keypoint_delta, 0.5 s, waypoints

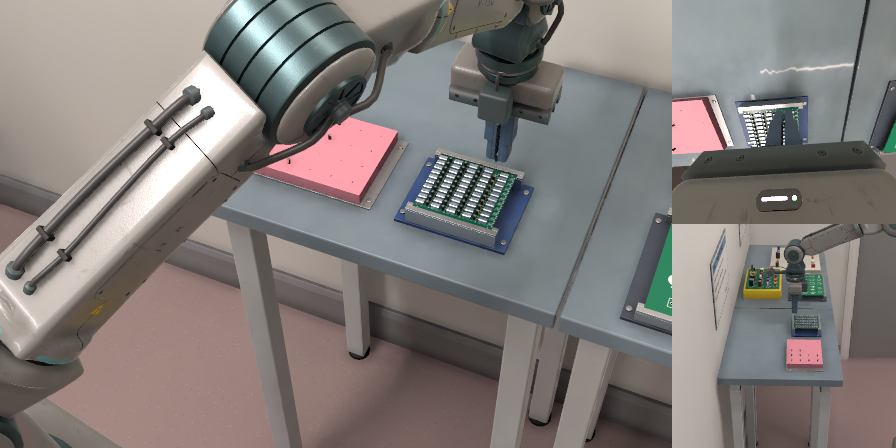R 143 788 786, 0 100 -1, 91 0 -42, 3. Camera 1651, -4 76 65, 100 5 0

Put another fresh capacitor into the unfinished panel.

R501512500504500498496500501
